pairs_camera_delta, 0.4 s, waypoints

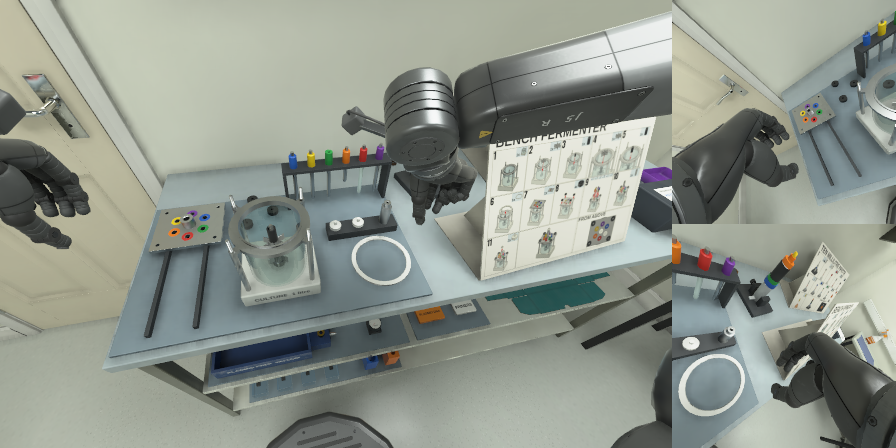R 157 -23 460, 8 74 67, 66 -54 52, 26, tips 15 26 125, 24 68 126, 6 66 125, -10 40 66, -22 39 60. L -326 -3 322, -2 67 74, 30 71 -64, 39, tips 15 -20 125, 21 -74 126, 4 -74 125, -12 -75 122, -27 -77 109. Base. Head -13 41. Camera 1302, 3 -67 -74

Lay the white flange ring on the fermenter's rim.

R: position x=+2 y=+23 z=+53 rotation rx=+2.8 ry=+9.6 rz=+13.0 grip=-7 thumb thumb_x=+0 thumb_y=+3 thumb_z=+0 index index_x=+0 index_y=-3 index_z=+0 middle middle_x=+0 middle_y=-2 middle_z=+0 ring ring_x=+0 ring_y=+1 ring_z=+0 little little_x=+1 little_y=+0 little_z=+0 | L: position x=+0 y=+0 z=+0 grip=+1 thumb thumb_x=+0 thumb_y=+0 thumb_z=+0 index index_x=+0 index_y=+0 index_z=+0 middle middle_x=+0 middle_y=+0 middle_z=+0 ring ring_x=+0 ring_y=+0 ring_z=+0 little little_x=+0 little_y=+0 little_z=+0 | base forward=+0 left=+0 turn_left=+0.0 | head pan=+0.1 tilt=+0.0
